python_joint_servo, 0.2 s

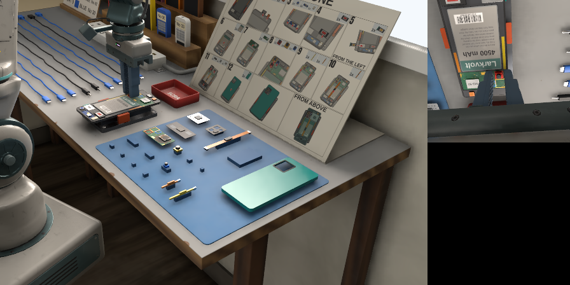R joints 5 7 11 123 -2 50 24, 434 30 40, 0 0 -100, 30 95 0, 16. Torso joints 389. Camera -329 -668 509, 73 46 -50, 55 -84 3
arm.servo_j([0.092, 0.121, 0.184, 2.153, -0.029, 0.868, 0.412])
arm.gripper.move(0.016)
torso.move(0.389)

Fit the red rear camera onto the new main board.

arm.servo_j([0.092, 0.122, 0.184, 2.153, -0.029, 0.866, 0.412])
arm.gripper.move(0.021)
